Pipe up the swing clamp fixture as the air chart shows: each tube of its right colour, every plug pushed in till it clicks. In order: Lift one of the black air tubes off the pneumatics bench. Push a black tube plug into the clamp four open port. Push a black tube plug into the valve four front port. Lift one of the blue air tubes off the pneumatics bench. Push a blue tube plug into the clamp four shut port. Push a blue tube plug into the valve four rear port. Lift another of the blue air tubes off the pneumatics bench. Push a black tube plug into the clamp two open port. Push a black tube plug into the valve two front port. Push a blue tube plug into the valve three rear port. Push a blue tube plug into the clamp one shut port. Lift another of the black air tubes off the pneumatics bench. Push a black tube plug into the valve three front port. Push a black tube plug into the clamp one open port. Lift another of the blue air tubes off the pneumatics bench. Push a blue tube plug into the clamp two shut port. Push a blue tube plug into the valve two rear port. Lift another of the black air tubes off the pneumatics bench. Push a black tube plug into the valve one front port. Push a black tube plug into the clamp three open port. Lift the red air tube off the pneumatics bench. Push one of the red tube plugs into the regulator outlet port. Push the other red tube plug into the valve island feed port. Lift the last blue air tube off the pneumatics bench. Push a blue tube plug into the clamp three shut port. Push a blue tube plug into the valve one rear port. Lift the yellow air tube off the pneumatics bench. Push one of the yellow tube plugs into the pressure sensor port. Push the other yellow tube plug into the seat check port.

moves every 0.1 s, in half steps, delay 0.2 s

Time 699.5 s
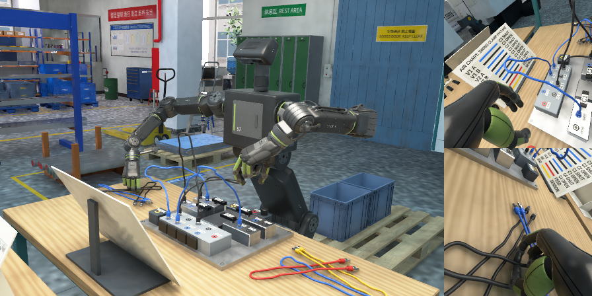C513 R407650678500600500518500402000t518535607i522552609m506543564r490541557l478541552e435566757 L523586527498597524600500507037t515479624i523427625m506427625r490459565l479461559e608549560

R480422503491500501500m500501499r499502499
R474420505487498499500
R468422505483498500500
R466422504483498500500
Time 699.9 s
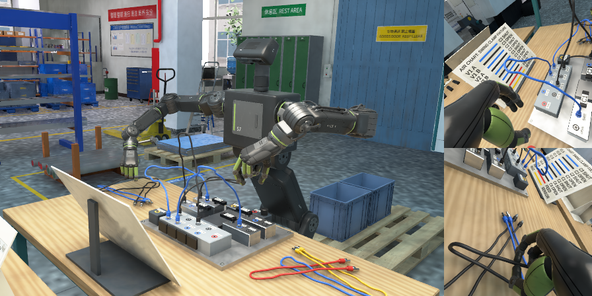C513 R403635678500600495518496402000t518535607i522552609m506545563r490542556l478542551e437561760 L523586527498597524600500507037t515479624i523427625m506427625r490459565l479461559e608549560

R466422504483496500500
R469422503483496500500
R469422503485498501500
R471422504485498501500
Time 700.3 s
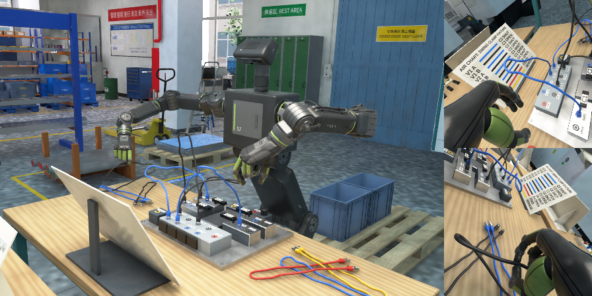C513 R396618678500598483521483404000t518535607i522552609m506545563r490543556l478542551e438559762 L523586527498597524600500507037t515479624i523427625m506427625r490459565l479461559e608549560

R473420503483496500500
R476420501483496500500
R478418500483496500500
R480418501483496500500
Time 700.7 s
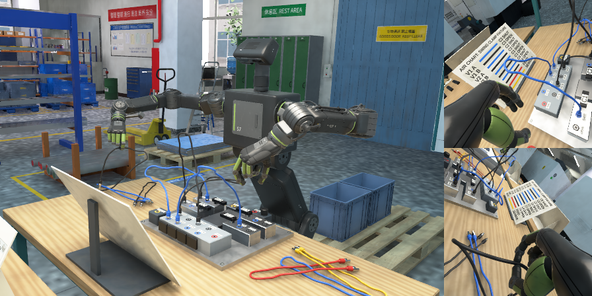C513 R389599678501595469523470408000t518535607i522552609m506545563r490543556l478542551e438558761 L523586527498597524600500507037t515479624i523427625m506427625r490459565l479461559e608549560

R482416502484496498500
R487416501484496498500
R491416501484496498500
R494416500485496501500
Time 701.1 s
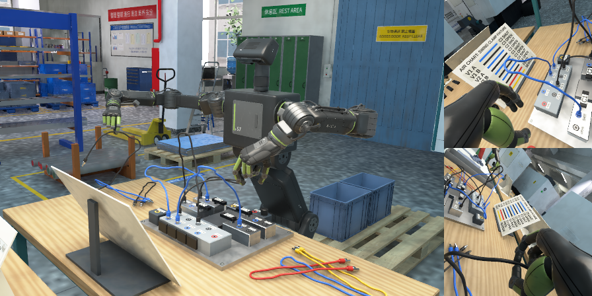C513 R385581678503590457526458413000t518535607i522552609m506545563r490543556l478542551e436559758 L523586527498597524600500507037t515479624i523427625m506427625r490459565l479461559e608549560

R496416499483496500500
R497416501484496498500e484494481
R498414499488496498500e483490476
R501414498492496499500
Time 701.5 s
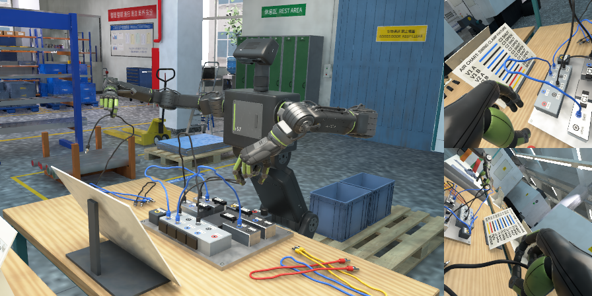C513 R384563677505584447528447420000t518535607i522552609m506545563r490543556l478542551e433558755 L523585527498597524600500507037t515479624i523427625m506427625r490459565l479461559e608549560

R503414499496498500500
R504416500
R505420498
R505430498
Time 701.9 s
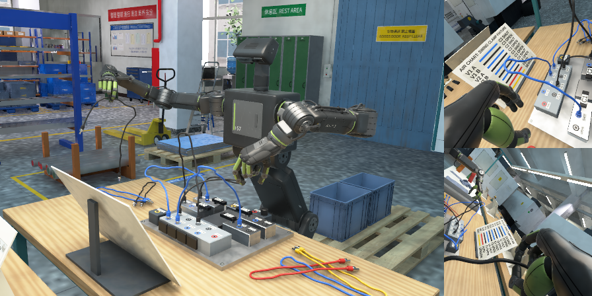C513 R383547677506582443529444422000t518535607i522552609m506545563r490543556l478542551e429555748 L523586527498597524600500507037t515479624i523427625m506427625r490459565l479461559e608549560

R504444500
R504458501
R504476501
hold
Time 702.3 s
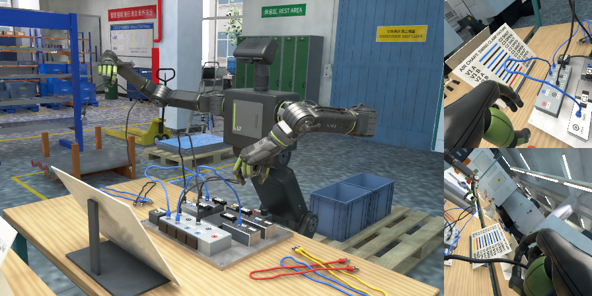C513 R384533676506582443529444422000t518535607i522552609m506545563r490543556l478542551e426551742 L523586527498597524600500507037t515479624i523427625m506427625r490459565l479461559e608549560

hold
hold
hold
hold
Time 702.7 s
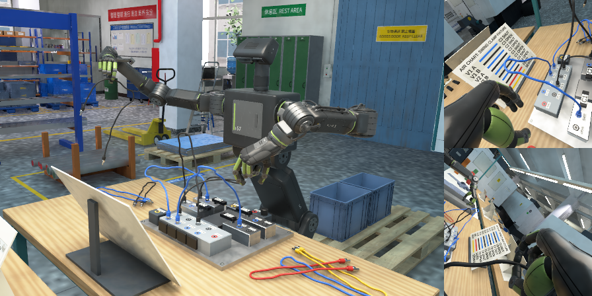C513 R384532676506582443529444422000t518535607i522552609m506545563r490543556l478542551e426551741 L523586527498597524600500507037t515479624i523427625m506427625r490459565l479461559e608549560

hold
hold
hold
hold
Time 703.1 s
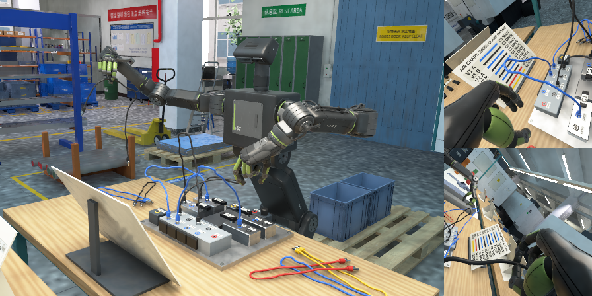C513 R384532676506582443529444422000t518535607i522552609m506545563r490543556l478542551e426551741 L523586527498597524600500507037t515479624i523427625m506427625r490459565l479461559e608549560

hold
hold
hold
hold
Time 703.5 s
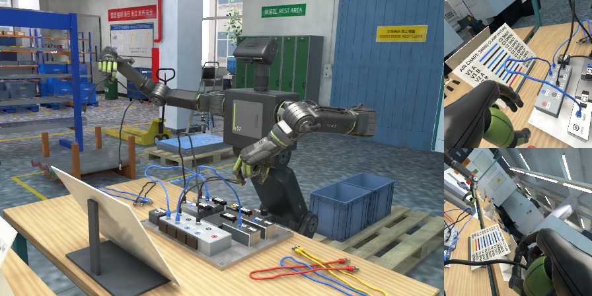C513 R384532676506582443529444422000t518535607i522552609m506545563r490543556l478542551e426551741 L523586527498597524600500507037t515479624i523427625m506427625r490459565l479461559e608549560

hold
hold
hold
hold
